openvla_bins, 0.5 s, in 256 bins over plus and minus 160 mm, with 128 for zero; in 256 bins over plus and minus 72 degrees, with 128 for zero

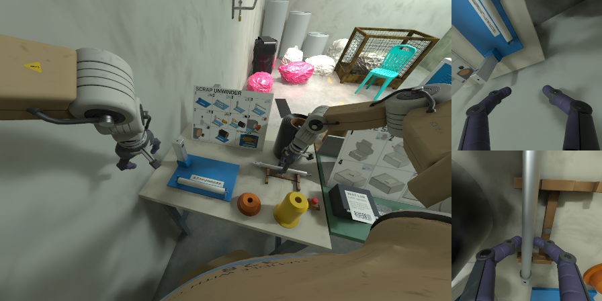R 264 84 732, -16 62 77, -26 72 -64, 18, tips 0 -16 146, 0 18 147. L -259 23 473, -31 36 88, -62 62 -48, 53, tips 0 35 146, 0 -34 146. Base. Head -21 47. Camera 622, 0 -68 -74

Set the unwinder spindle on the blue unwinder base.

128 128 128 128 128 128 0 128 148 116 128 98 110 128 128 128 128 128 128 108 128 128 128 128 128 128 128 128 128 128 128
